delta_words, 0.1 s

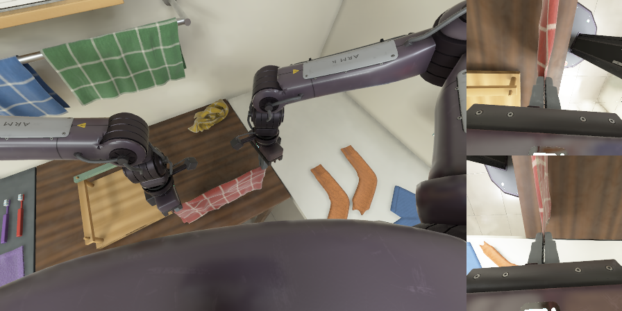R 99 555 282, 8 98 -15, -46 17 87, 2. L -164 555 147, 8 99 -15, 46 -17 -87, 2. Base. Head -8 60. Camera 1507, 0 87 50, 100 0 0

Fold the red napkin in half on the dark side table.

R left 3 down 10 away 7 tipaway 0 open 1 L left 4 down 11 away 7 tipaway 0 open 1 B500500500
